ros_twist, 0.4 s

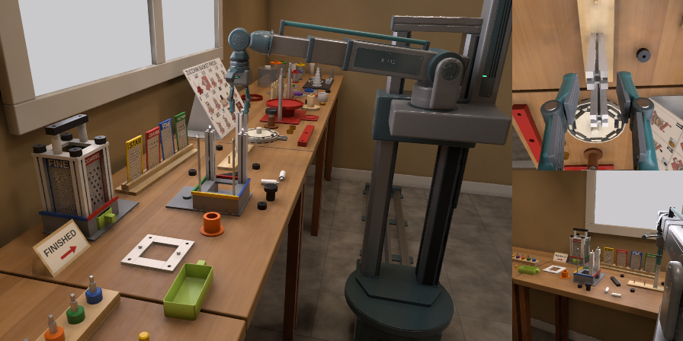R 201 -637 169, 0 0 -100, 0 -100 0, 37. Base. Camera 1564 -239 508, -90 -22 -37, -24 97 2

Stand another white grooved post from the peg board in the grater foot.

twist: {linear: {x: 0.000, y: 0.000, z: -0.054}, angular: {x: 0.00, y: 0.00, z: 0.00}}
gripper: {position: 0.037}
cmd_vel: {linear: {x: 0.000, y: 0.000}, angular: {z: 0.000}}
